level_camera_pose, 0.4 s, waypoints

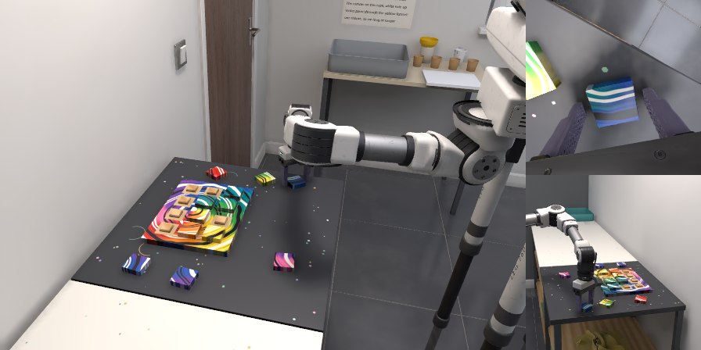R 124 730 1166, 1 100 0, 89 0 45, 70. Base. Camera 749, 1 52 85, 100 -3 0
R531683542501600500589500545070 B500500500

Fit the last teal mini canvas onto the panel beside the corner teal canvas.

R531684542500600499589500546048 B499500500
